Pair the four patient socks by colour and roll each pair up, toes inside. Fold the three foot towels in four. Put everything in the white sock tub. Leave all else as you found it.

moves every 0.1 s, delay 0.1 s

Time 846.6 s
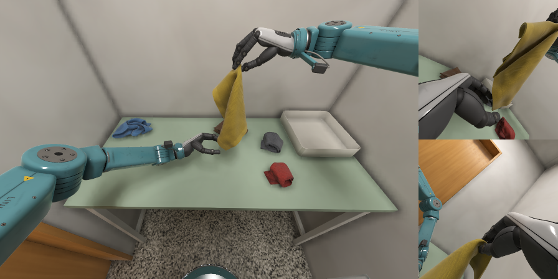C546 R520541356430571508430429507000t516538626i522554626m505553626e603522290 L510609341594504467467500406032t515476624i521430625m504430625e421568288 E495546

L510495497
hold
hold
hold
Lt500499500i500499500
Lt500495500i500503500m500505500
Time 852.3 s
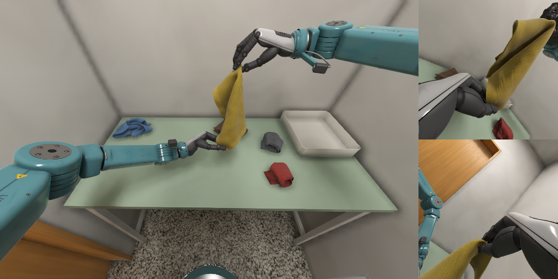C546 R521541356431571509429430510000t516538626i522554626m505553626e603522290 L512606339595508468468500405000t515461625i521447626m503453626e419566289 E495546

R507507499496506497500 L479484502505498511500
R507508499495507497500 L478483502506498512500
R507508499495506497500 L479482502506498513500
R507509499495506497500 L480482502505497513500
R506509499494506497500 L482482502505497513500
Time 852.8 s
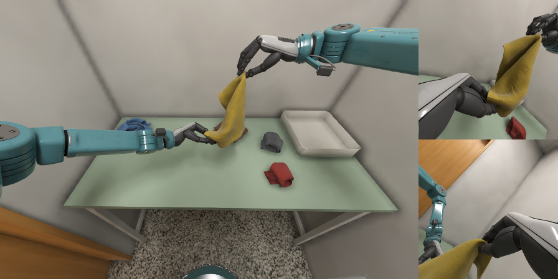C546 R525545356435576510427435523000t516538626i522554626m505553626e607521287 L501598341592530474472503404000t515461625i521447626m503453626e407552288 E495546

R506509498494506497500 L484482501506498512500
R505510498494506498500 L486482502506498512500
R505510499494507499500 L487482502505497513500
R504511499493506499500 L489482502505496513500
R504511498493506499500 L490482502505496512500
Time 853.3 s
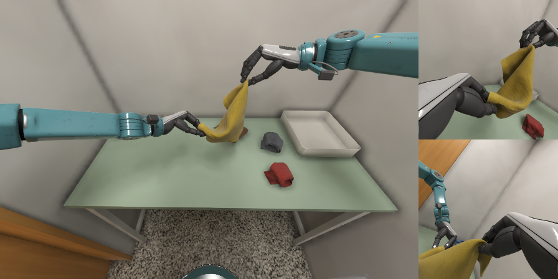C546 R528551355439579508429441538000t515538626i522553626m505553626e610519283 L493589342583553483476507403000t515461625i521447626m503453626e399537284 E495546

R504512498493506499500 L491482502506497512500
R504512498492506499500 L492482502506497513500
R504513498492506499500 L493482501505496513500
R503513497492506499500 L493482501505496513500
R503513497491506500500e504503497 L493482501505496512500
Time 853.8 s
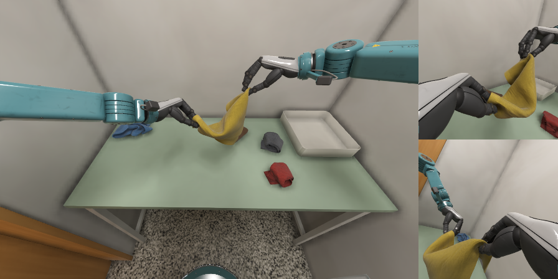C546 R530557354441581504433448554000t515538626i522553626m505553626e611518282 L488581344570571495481512402000t515461625i521447626m503453626e397524281 E495546

R503514497491506500500e504505498 L494482501505496512500
R503515497491506500500e504505498 L495483501505496513500
R502514496490506500500e501502500 L497482502506496513500
R502514497490506500500e502503499 L498483501505495512500
R501515497491506500500 L498483501505495512500e512479495
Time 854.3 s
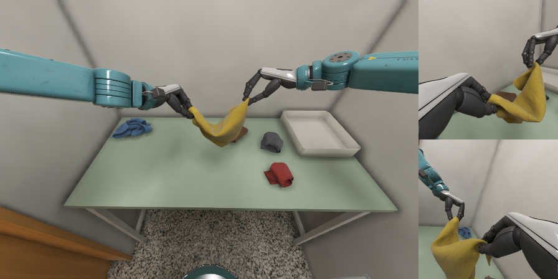C546 R531565352441581496440459569000t515538626i522553626m505553626e613520281 L484572345552585508485518403000t515461625i521447626m503453625e401509278 E495546

R501515497491506501500 L499483501504495513500e511483496
R501515496490506501500 L501483501504494513500e511487498
R499515496490506501500 L502482501504494512500e512488499
R498516497491506502500 L502483501504495512500
R498517497491506503500 L501483501504494512500
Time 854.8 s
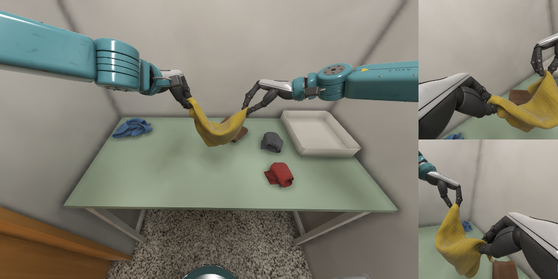C546 R531572350439578489449471581000t515538626i522553626m505553626e613520281 L483563346531593519491523403000t515461625i521447626m503453625e407500276 E495546

R497517496491506504500 L502483501504494512500
R496517495491506504500 L502483501504494512500
R495517495490507505500 L502483501504494512500
R495517496490507505500 L502483501504493512500
R494518496491507505500 L502484501504493512500
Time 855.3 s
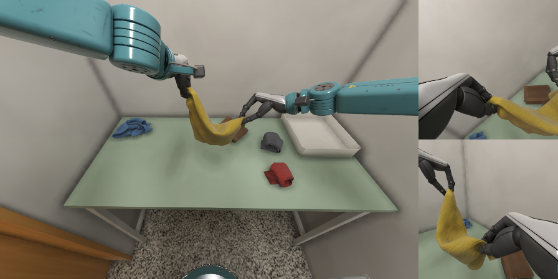C546 R529581347431571484461482590000t514538626i522553626m505553626e613524282 L483554347507596528496528404000t515461625i521447626m503453625e419491274 E495546

R494517496491507505500 L502485501504494511500e517495501
R494516496492506505500 L501486501503494510500e511501504
R495512497494504504500 L501490501502496507500e508503505
R497508497496503503500 L501493500502497505500m502511494e506502503
R498503498
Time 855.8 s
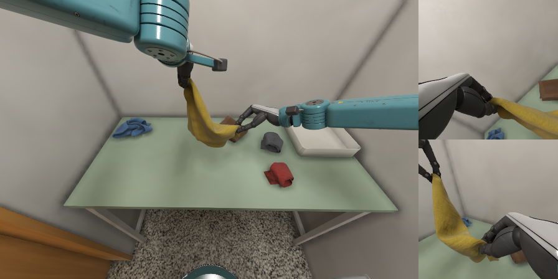C546 R526589346424562482471492595000t514538625i522553626m505553626e613531283 L483547347488594533500533406000t515461625i521447626m503453625e427489274 E495546

hold
L500500501
hold
hold
hold
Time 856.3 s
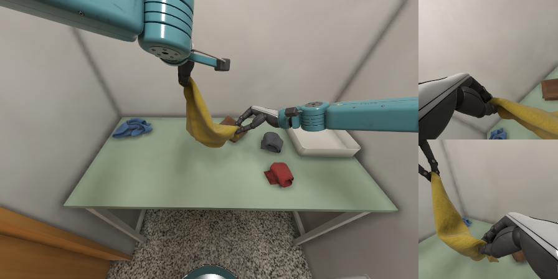C546 R525589345423561482472493596000t514538625i522553626m505553626e613532283 L483547347487593534501534406000t515461625i521447626m504453625e428489274 E495546

hold
hold
hold
hold
hold
hold
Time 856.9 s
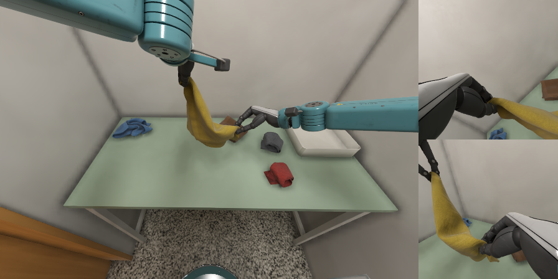C546 R525589345423562482472493596000t514538625i522553626m505553626e613532283 L483547347487593534501534406000t515461625i521447626m504453625e428489274 E495546

hold
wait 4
Rt505536483i497477489
Rt504525489i498486493m499494495
Rt502502497i499504498m499508498
Rt502486499i500519500m499514499
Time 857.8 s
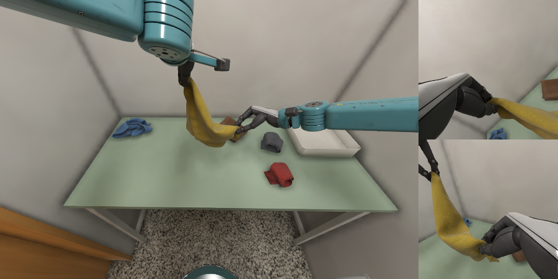C546 R525589345423562482472493596001t514538625i522553626m505554626e613532283 L483547347487593534501534406000t515461625i521447626m504453625e428489274 E495546

Rt502483500i500518500m500516500
Rt501483500i500514499m500512500
Rt500493500i500504499m500505500
Rt500499500
Ri500499500
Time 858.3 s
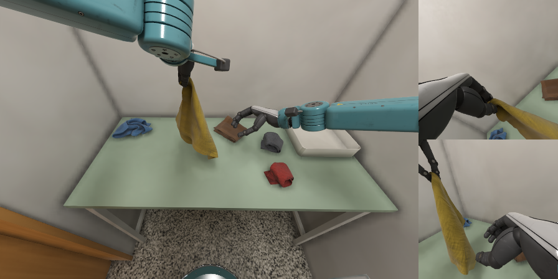C546 R525589345423562482472493596036t515521624i521573625m504572625e613532283 L483547347487593534501534406000t515461625i521447626m504453625e428489274 E495546

hold
Ri500499501
hold
hold
hold
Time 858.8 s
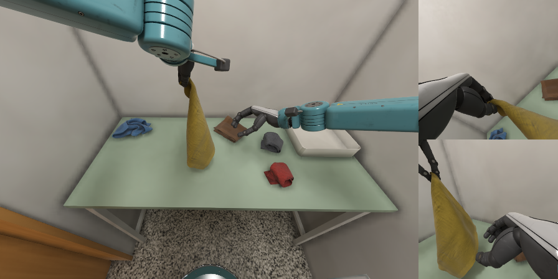C546 R525589345423562482472493596034t515522624i521572626m504572625e613532283 L483547347487593534501534406000t515461625i521447626m504453625e428489274 E495546

hold
R501503500498501502500
R502507500497501504500
R503512499496501507500
R504514498495501510500
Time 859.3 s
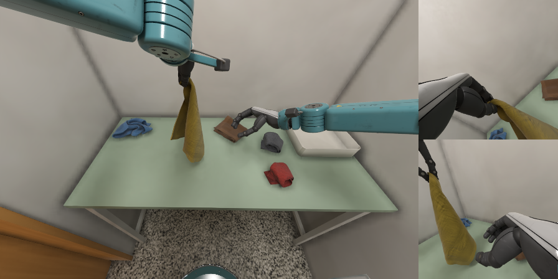C546 R526591345421559481473494596034t515522624i521571626m504572625e614534283 L483547347487593534501534406000t515461625i521447626m504453625e428489274 E495546

R506516498494502511500
R506516498494502510500
R505513499495501508500
R503508499497501506500
R501504499
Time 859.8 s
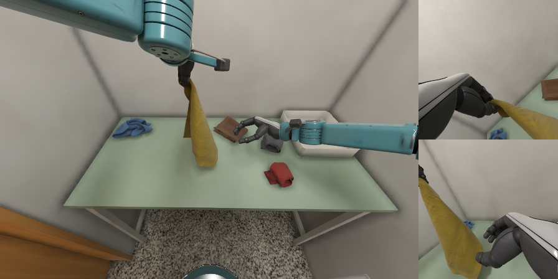C546 R528597344412543478476499597034t515522624i521571626m504572625e616547281 L483547347487593534501534406000t515461625i521447626m504453625e428489274 E495546

hold
hold
hold
hold
R499500500
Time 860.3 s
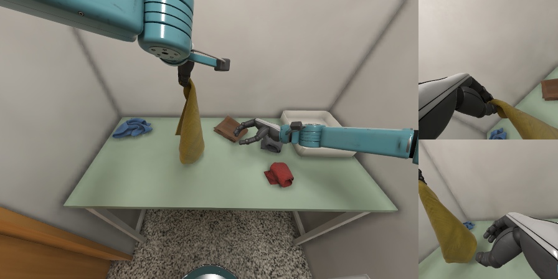C546 R528598344411540479476500597034t515522624i521571626m504572625e616548281 L483547347487593534501534406000t515461625i521447626m504453625e428489274 E495546

R499500500499500500500
R499500500
hold
hold
hold
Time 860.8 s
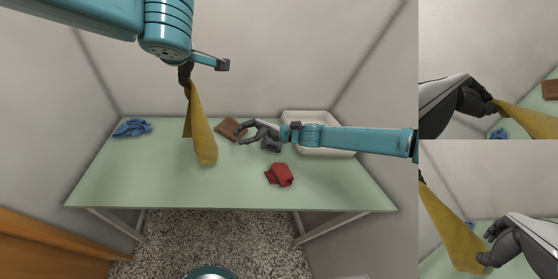C546 R528598344411540478476501597034t515522624i521571626m504572625e616548281 L483547347487593534501534406000t515461625i521447626m504453625e428489274 E495546

hold
hold
hold
hold
hold
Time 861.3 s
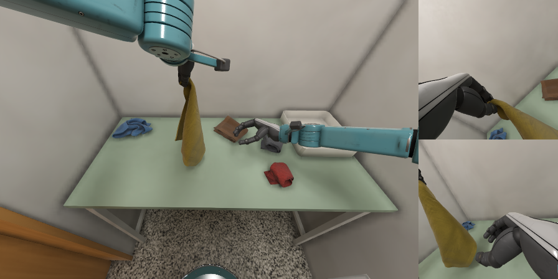C546 R528598344411540478476501597034t515522624i521571626m504572625e616548281 L483547347487593534501534406000t515461625i521447626m504453625e428489274 E495546

hold
hold
hold
hold
hold
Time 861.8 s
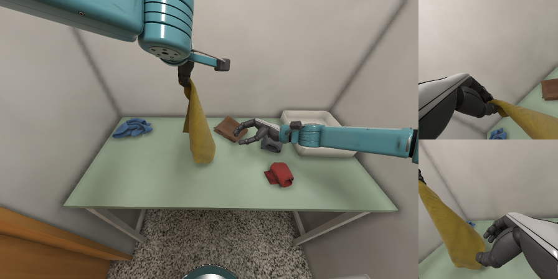C546 R528598344411540478476501597034t515522624i521571626m504572625e616548281 L483547347487593534501534406000t515461625i521447626m504453625e428489274 E495546

hold
hold
hold
hold
hold
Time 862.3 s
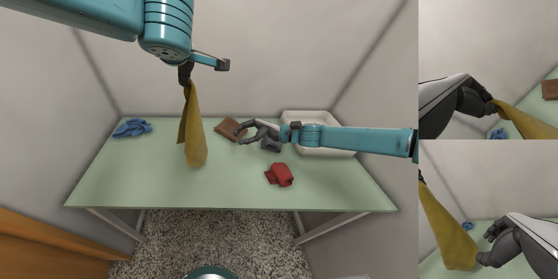C546 R528598344411540478476501597034t515522624i521571626m504572625e616548281 L483547347487593534501534406000t515461625i521447626m504453625e428489274 E495546

hold
hold
hold
hold
hold
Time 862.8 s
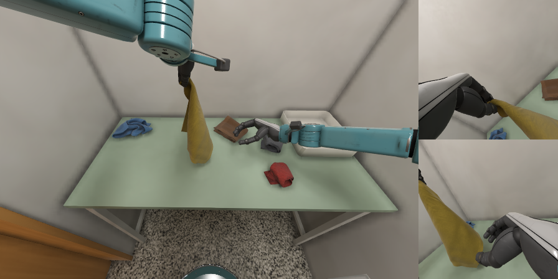C546 R528598344411540478476501597034t515522624i521571626m504572625e616548281 L483547347487593534501534406000t515461625i521447626m504453625e428489274 E495546

hold
hold
hold
hold
hold
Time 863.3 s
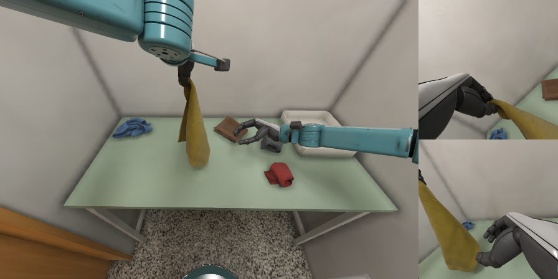C546 R528598344411540478476501597034t515522624i521571626m504572625e616548281 L483547347487593534501534406000t515461625i521447626m504453625e428489274 E495546

hold
hold
hold
hold
hold
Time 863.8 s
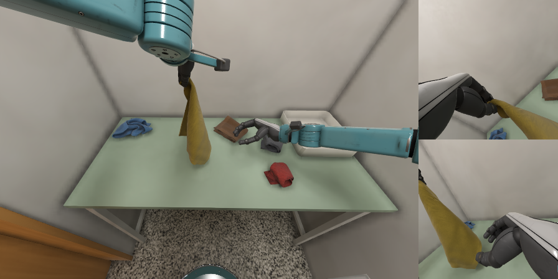C546 R528598344411540478476501597034t515522624i521571626m504572625e616548281 L483547347487593534501534406000t515461625i521447626m504453625e428489274 E495546

hold
hold
hold
hold
hold
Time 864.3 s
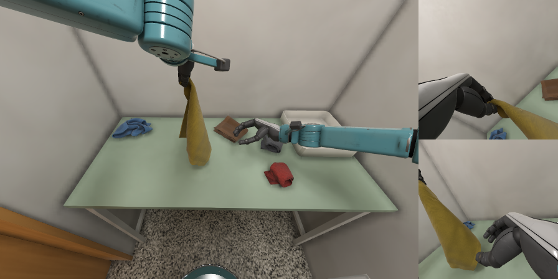C546 R528598344411540478476501597034t515522624i521571626m504572625e616548281 L483547347487593534501534406000t515461625i521447626m504453625e428489274 E495546

hold
hold
hold
hold
hold
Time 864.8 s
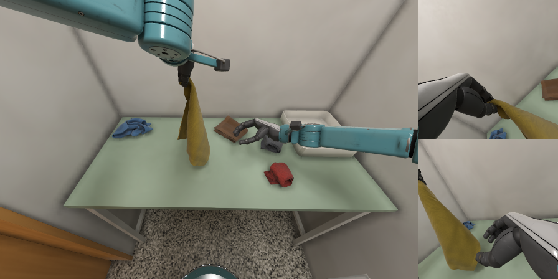C546 R528598344411540478476501597034t515522624i521571626m504572625e616548281 L483547347487593534501534406000t515461625i521447626m504453625e428489274 E495546

hold
hold
hold
hold
hold
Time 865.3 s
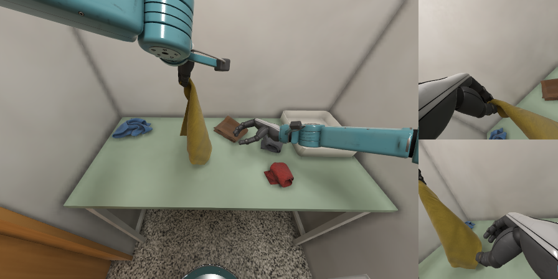C546 R528598344411540478476501597034t515522624i521571626m504572625e616548281 L483547347487593534501534406000t515461625i521447626m504453625e428489274 E495546

hold
hold
hold
hold
hold
